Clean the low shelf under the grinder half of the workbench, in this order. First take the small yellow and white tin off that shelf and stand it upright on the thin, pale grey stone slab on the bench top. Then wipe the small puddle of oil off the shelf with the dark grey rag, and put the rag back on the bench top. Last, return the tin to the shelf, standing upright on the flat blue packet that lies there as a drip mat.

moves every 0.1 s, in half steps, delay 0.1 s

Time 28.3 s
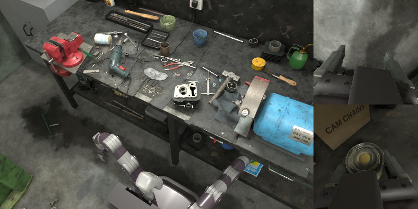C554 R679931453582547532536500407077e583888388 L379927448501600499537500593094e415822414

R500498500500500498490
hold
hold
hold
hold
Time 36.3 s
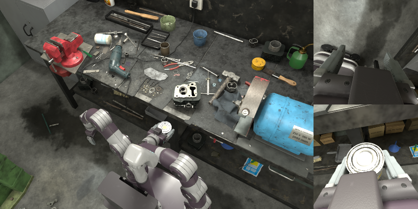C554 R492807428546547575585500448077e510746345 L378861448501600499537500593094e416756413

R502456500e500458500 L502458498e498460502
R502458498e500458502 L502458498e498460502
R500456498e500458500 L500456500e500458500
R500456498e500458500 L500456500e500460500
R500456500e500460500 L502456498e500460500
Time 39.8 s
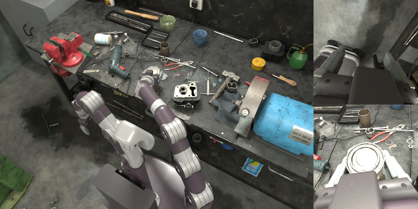C554 R479759492515548586599500483077e501731380 L379831448501600499537500593094e415724413

R497532593504488501500
R499544571502492500500
R501548547502494500500
R501542527
R500530512
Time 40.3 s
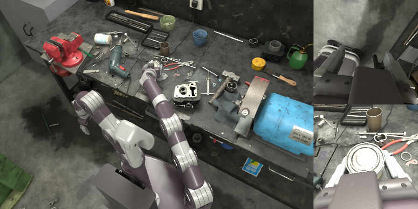C554 R478771509509547588600500490077e500748394 L379831448501600499537500593094e415724413

R500516502
R500502498
hold
hold
R500502498500500500517
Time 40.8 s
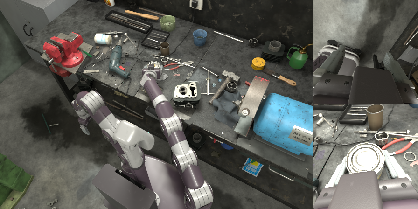C554 R478773510508547588600500490077e500749395 L379831448501600499537500593094e415724413

hold
hold
hold
R503498496
hold
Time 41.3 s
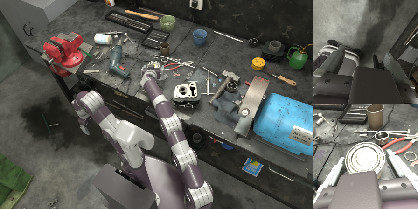C554 R478773510508547588600500490094e500749395 L379831448501600499537500593094e415724413

hold
hold
hold
hold
R501498496
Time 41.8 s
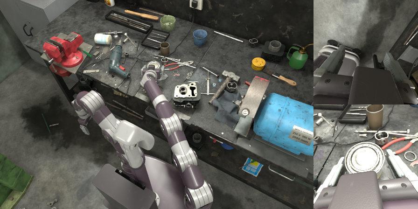C554 R478773510508547588600500490094e500749395 L379831448501600499537500593094e415724413

hold
R501496496
hold
hold
R501484486
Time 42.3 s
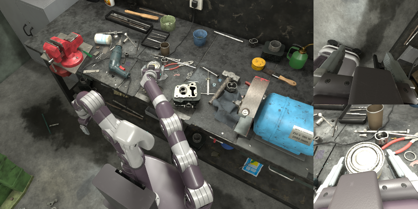C554 R478773510508547588600500490094e500748395 L379831448501600499537500593094e415724413

R501466474
R502440460498502500500
R510426449496506499500
R530428440494514501500
R552442439489524502500
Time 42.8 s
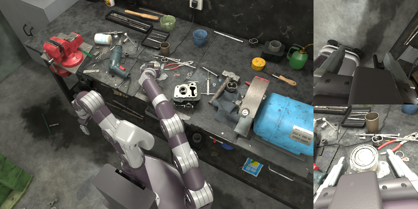C554 R481759499513549586599500486094e502737386 L379831448501600499537500593094e415724413

R568462442485532503500
R576482445483534505500
R579492448485536505500
R579496450485536505500
R579498450484536507500
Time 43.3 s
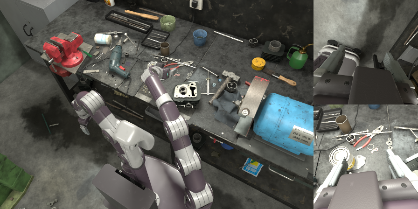C554 R500753485534561572590500457094e506730381 L379831448501600499537500593094e415724413

R579498448484536509500
R581496446484536509500
R580496446486536510500
R578498444488536510500
R576502443488536510500
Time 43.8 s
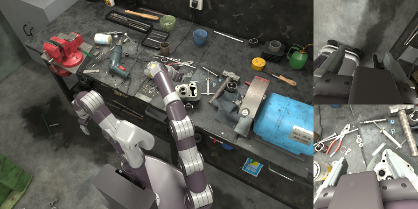C554 R521753471547572551572501431094e512727378 L379831448501600499537500593094e415724413

R576502445488536512500
R576504445488536512500
R574506445490536512500
R572508444491536515500
R571512446491536515500
